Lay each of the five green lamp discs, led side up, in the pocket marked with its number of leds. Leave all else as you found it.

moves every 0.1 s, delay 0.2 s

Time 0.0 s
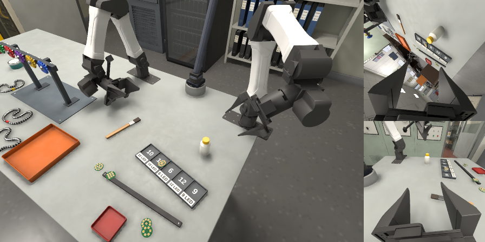C545 R451624416580522443450470418075 L536610355419558493546557432075

hold
L499499496494501495500
L498497489486502487500
L490496478476500479500
L479495465467497473500
L459496455464492474500
L438499449466486480500
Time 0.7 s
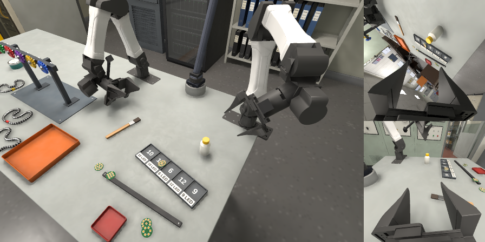C545 R451624416580522443450470418075 L534610355423563493546548425075

L421507451472480488500
L412517458478475495500
L410529466485472499500
L412540472490470500500
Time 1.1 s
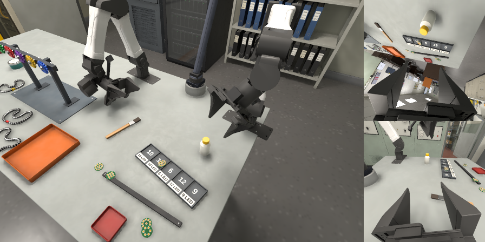C545 R451624416580522443450470418075 L518610350435572477548516414075

L419544476493471501500
L426544478494474501471
L438544482496478501500
L451542486497483499500
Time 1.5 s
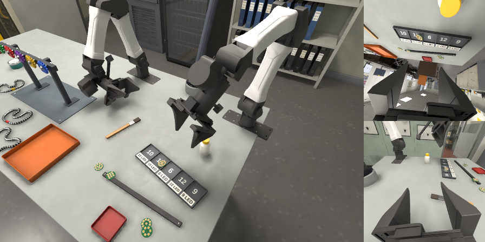C545 R451624416580522443450470418075 L495621346443573462561508422075

L462535489498488498500
L471527491499493498500
L478518494499497499500
L484512496499499499500
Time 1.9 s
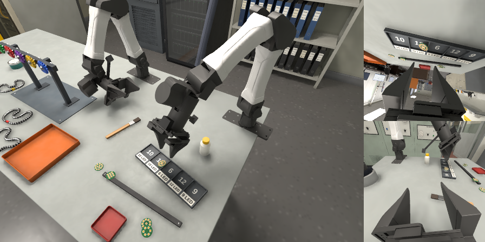C545 R451624416580522443450470418075 L484636346453577457571504430046

L489507498499500500500
L490502499499501500500
hold
L490497498
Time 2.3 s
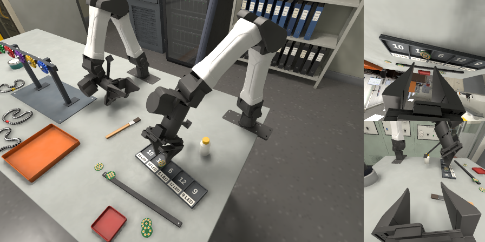C545 R451624416580522443450470418075 L482641346456579457572502430046

hold
hold
hold
L492498497
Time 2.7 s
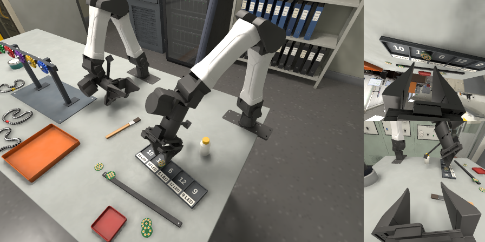C545 R451624416580522443450470418075 L481641346456579457571502430046

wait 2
L491501492498495503500
L491505489498492504500
L492510489499491502500
L495515492500493500500
L497518495501496498500
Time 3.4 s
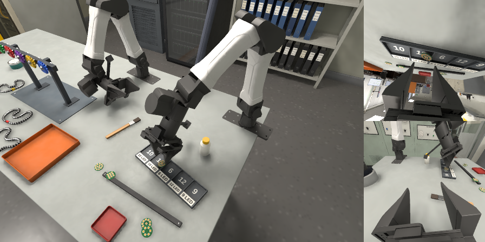C545 R451624416580522443450470418075 L481642345456579457573503431046

L499519497501498497500
L500519499501498496500
L502518499501499496500
L502515499
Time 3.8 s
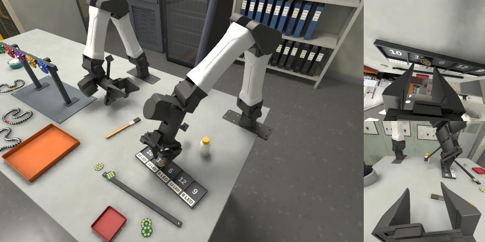C545 R451624416580522443450470418075 L481647345460581457575502434046

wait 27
L496496497498498502500
L493484495496498506500
L493488495497498505500
L494496496498498503500
L495500496498499502500
L497504497499499500500
L499508498500499499500
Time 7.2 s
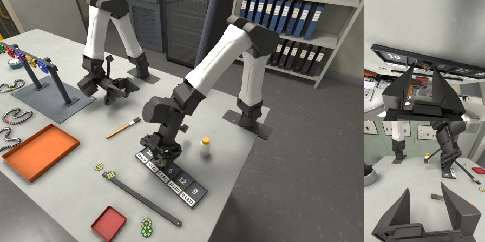C545 R451624416580522443450470418075 L481648345460581457575502434046

L502512499501499497500
L502512500
L502511500
hold
hold
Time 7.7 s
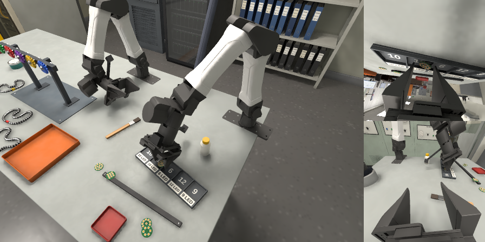C545 R451624416580522443450470418075 L481648345460581457575502434046

hold
hold
hold
hold
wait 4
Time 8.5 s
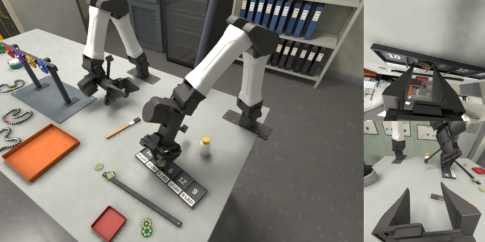C545 R451624416580522443450470418075 L481648345460581457575502434046

hold
hold
hold
hold
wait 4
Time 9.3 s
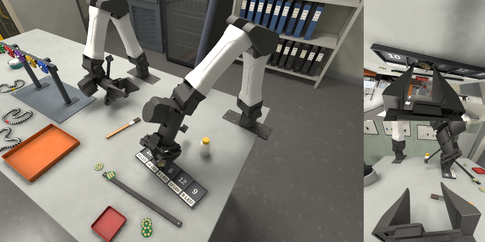C545 R451624416580522443450470418075 L481648345460581457575502434046

hold
hold
hold
L502511500501499497481
hold
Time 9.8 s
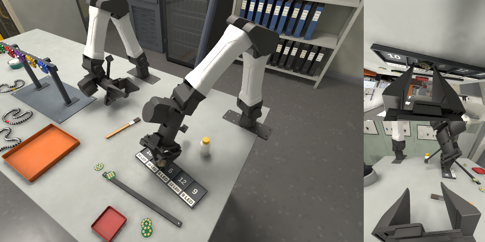C545 R451624416580522443450470418075 L481648345460581457575502434046

hold
hold
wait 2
L498492498499499503500
L495477498496500507500
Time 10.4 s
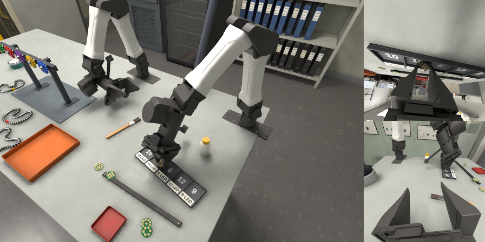C545 R451624416580522443450470418075 L481648344461581456575501434028

L497477505498505505500
L499480514499511503500
L499484518500514501500
L501493521502515498500
L502500520
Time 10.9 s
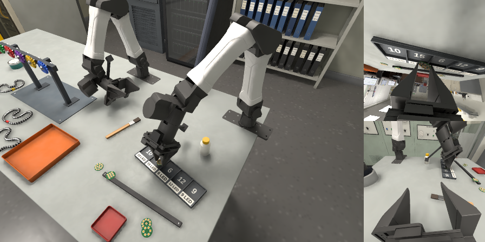C545 R451624416580522443450470418075 L480642344455577455573503432028

L502501516502510497500
L502500512502506498500
L501499508501504499500
hold
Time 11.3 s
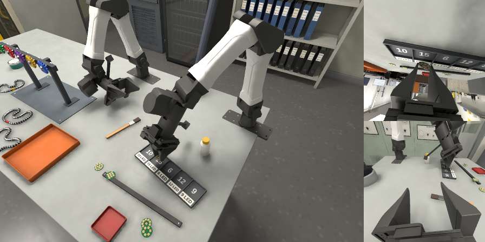C545 R451624416580522443450470418075 L479642348453579460567502426028

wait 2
L494504504500505501500
L488510503500507501500
L490516502501507500500
L493522502502505498500
L498526504503503496500
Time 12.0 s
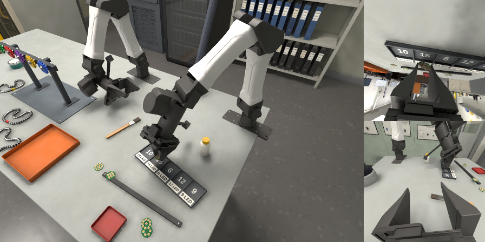C545 R451624416580522443450470418075 L479642348453579461566502425028

L502524505504502495507
L502517504503501496500
L501512504
hold
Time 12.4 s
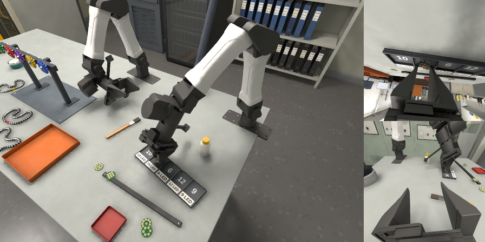C545 R451624416580522443450470418075 L478648348454581463564502424035

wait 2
L495491501499501503500
L490474499496503508500
L483460498494508512500
L476452498492517513500
L469461499493529511500
L464479501495540506500
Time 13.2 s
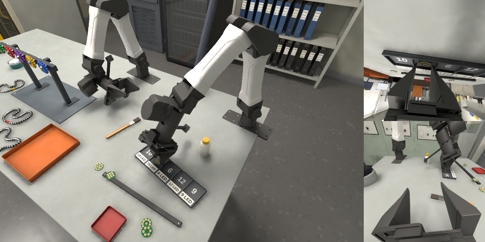C545 R451624416580522443450470418075 L478646348452580463564502423035

L460494501497550502500
L459505501499556499517
L461513501501558497500
L465514502503557496500
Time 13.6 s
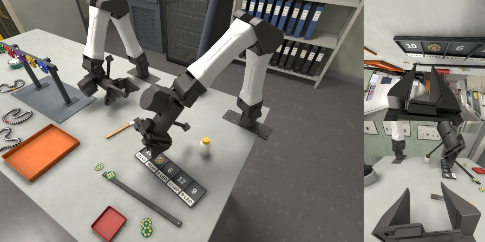C545 R451624416580522443450470418075 L470638348439575474541501409036

L466511501505555496500
L466507498507550497500
L466505493507543498500
L469505489506535499500
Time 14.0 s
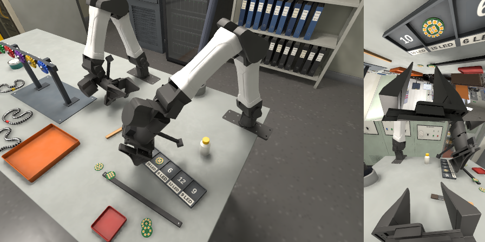C545 R451624416580522443450470418075 L458641345435576502498500400052

L473509486505526499500
L476512484504517499500
L480515485503510499500
L483516486502504499500
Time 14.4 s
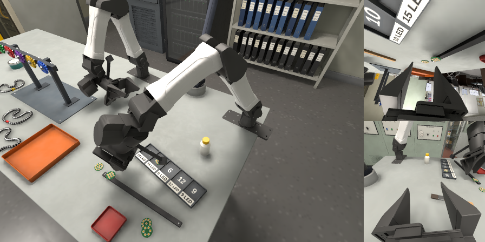C545 R451624416580522443450470418075 L445640339437575522468500405052

L489516490502501499500
L493513493
L496511495502499499500
hold
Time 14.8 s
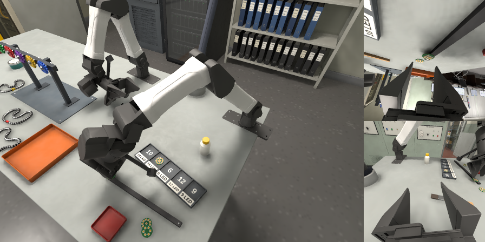C545 R451624416580522443450470418075 L441642336438575524465500406052

hold
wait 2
L496511493500495499500
L494515489498492499500
L494520490499493498500
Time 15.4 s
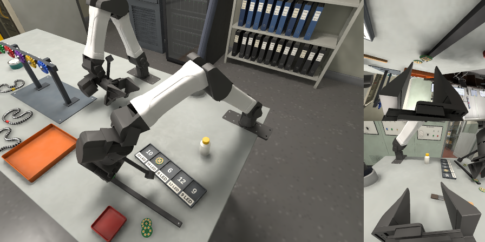C545 R451624416580522443450470418075 L440643335438575524465500406052

L495523491499495498500
L498524494
L500523496500498497500
L500519497
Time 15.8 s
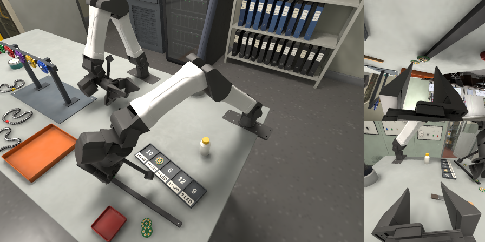C545 R451624416580522443450470418075 L439645334437575521468500405052

hold
hold
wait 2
L500514498501498498500
L499514498501497498500
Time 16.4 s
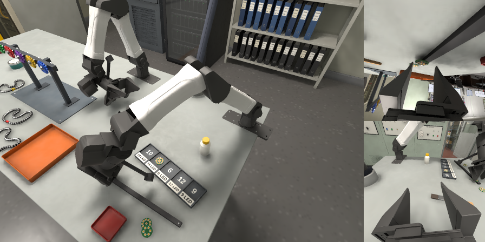C545 R451624416580522443450470418075 L438646334438575521469500405052

hold
L499514498
L499513498500498499500
hold
hold
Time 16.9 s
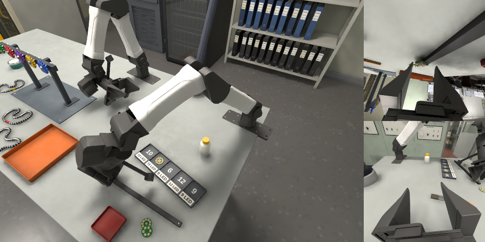C545 R451624416580522443450470418075 L438647334438575521470501405052

hold
L501514499500499498475
hold
L502514499
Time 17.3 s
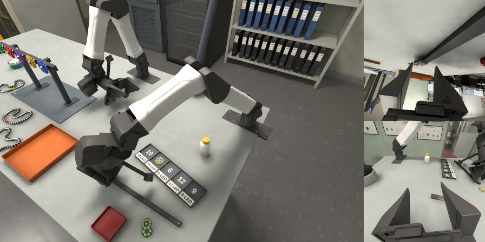C545 R451624416580522443450470418075 L438647333437575520470500405052

hold
hold
hold
hold
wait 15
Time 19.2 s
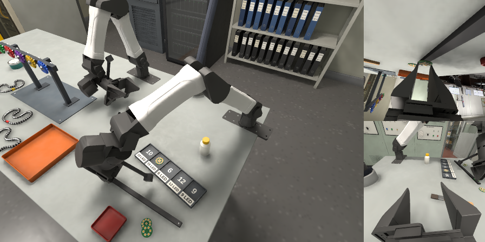C545 R451624416580522443450470418075 L438647333437575520470500405027

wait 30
L502514499501499497517
hold
hold
hold
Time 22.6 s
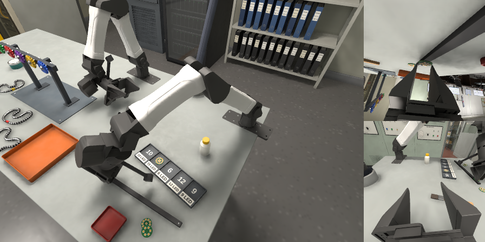C545 R451624416580522443450470418075 L438647333437575520470500405044

L504512500501501498500
L507510502501504498500
L510509502502506499500
L513509502502508498500
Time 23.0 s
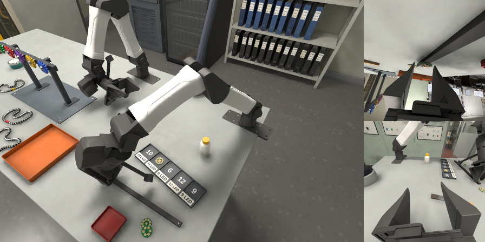C545 R451624416580522443450470418075 L438647333437575520469500405044

L514509502503508498500
L514510501
L513509500503504497500
hold
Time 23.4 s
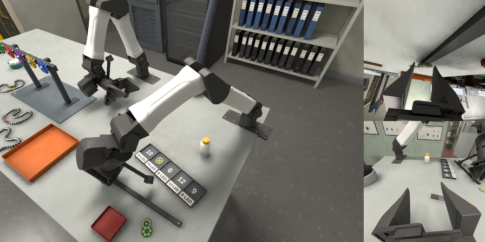C545 R451624416580522443450470418075 L440648333438575523464500407044

hold
hold
hold
hold
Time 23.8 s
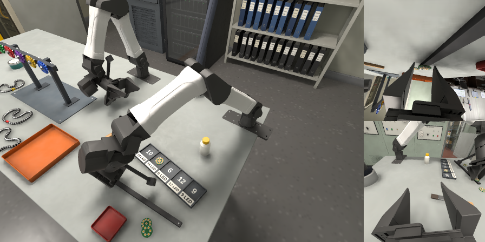C545 R451624416580522443450470418075 L441648332440576524464500407044

L503507502503501499483
hold
hold
L503507502503501499497
hold
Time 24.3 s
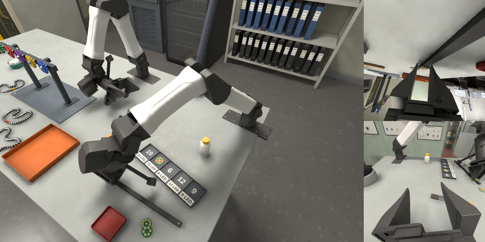C545 R451624416580522443450470418075 L441648333439576524463500407029

hold
L501488499500500502500
L499471496497500505500
L497460491494499509500
L497451485491497512500
L509449479489494513500
L524455474488491512500
L549468472490488508500
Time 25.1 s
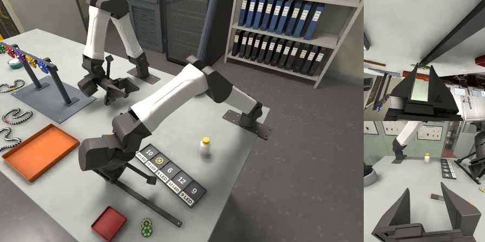C545 R451624416580522443450470418075 L442641331435573521464495407029

L573482472493486504500
L592493476495484499500
L601498480497484497500
L603498485498486497500
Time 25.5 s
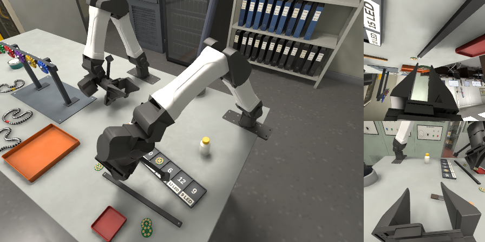C545 R451624416579522443450470419075 L457637327432572512474491404029

L601497490499487497500
L595501495502488497500
L587507500504489496500
L572512504506490496500
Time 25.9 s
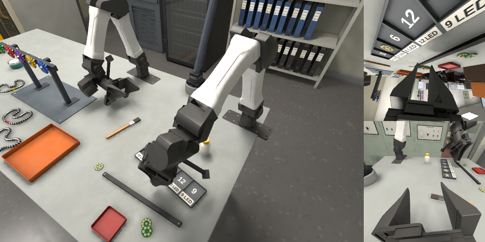C545 R451624416580522443450470418075 L486638323435576503489494401029

L558514508508492496500
L541512508507494497500
L527507507505496499500
L515501505503498500500
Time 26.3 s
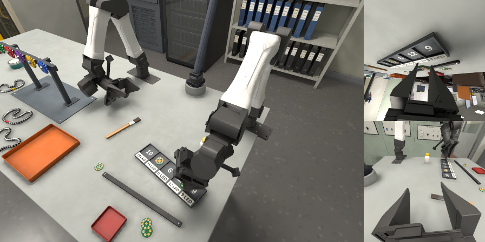C545 R451624416580522443450470418075 L504642322439579499500499400029

L508498504
hold
hold
L502496504
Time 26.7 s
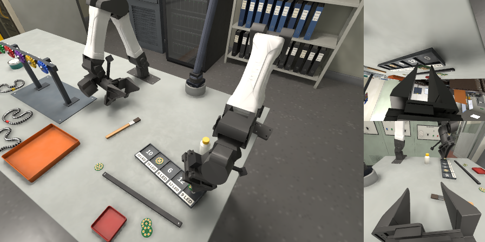C545 R451624416580522443450470418075 L508644322440580499502501400029

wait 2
L499503495499499501500
L497509488497498500500
L498514488498498499500
L499519491500498498500
L501522496503498497500
L504521501504498496507
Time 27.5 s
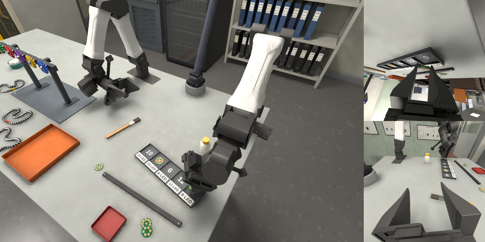C545 R451624416580522443450470418075 L507645321439579498502500400029

hold
hold
L503510500502499498500
hold
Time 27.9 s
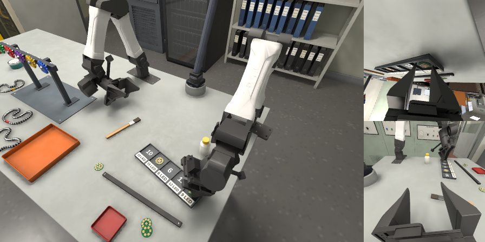C545 R451624416580522443450470418075 L507648321440580500503502400036

hold
L500491495497499501500
L497474490492498504500
L492461482489491506500
L487452473487482509500
L482456462489469509500
L477470454494457510500
L472484451499447510500
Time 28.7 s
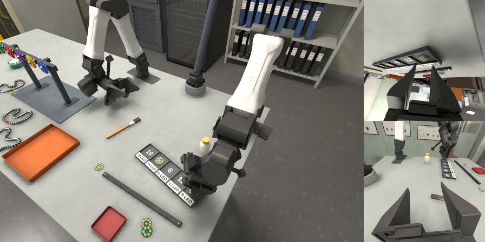C545 R451624416580522443450470419075 L506640318437577490510496401036

L468492451502440511510
L466497453503437510500
L467500456503437508500
L470502459502438506500
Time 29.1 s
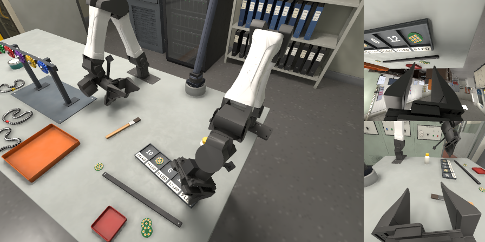C545 R451624416580522443450470418075 L499638309442574466548498412046

L473503463501439504500
L476506468501443501500
L477510474502447498500
L477511480503455497500
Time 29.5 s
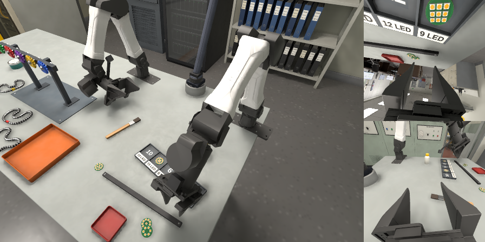C545 R451624416580522443450470418075 L490639301460574445582503443046

L477513485503463496500
L477516489
L478520492503482495500
L481521494503490496500
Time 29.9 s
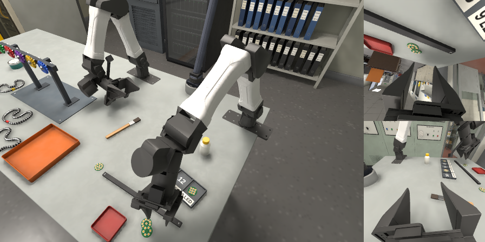C545 R451624416580522443450470418075 L481639295479574436596504473046

L484521496503496496500
L489518498503499497500
L493514499502501497500
L495510500
